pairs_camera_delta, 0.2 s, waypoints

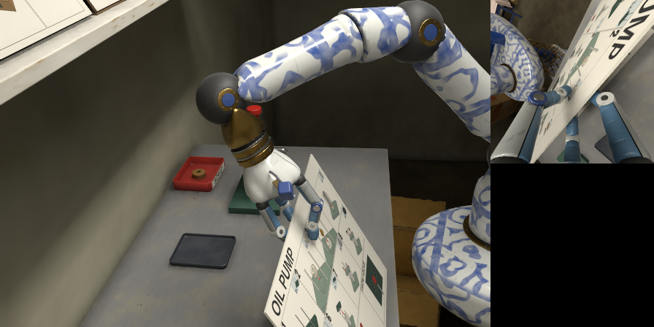R 94 110 823, 51 81 30, -83 36 42, 7, tips 0 -10 147, 9 7 148, -12 7 147. Base. Camera 721, -8 -88 -47

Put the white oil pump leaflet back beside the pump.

position x=+4 y=-13 z=-8 rotation rx=+0.1 ry=-0.1 rz=+0.1 grip=-7 thumb thumb_x=+0 thumb_y=+11 thumb_z=-6 index index_x=-12 index_y=-8 index_z=-9 middle middle_x=+10 middle_y=-7 middle_z=-6
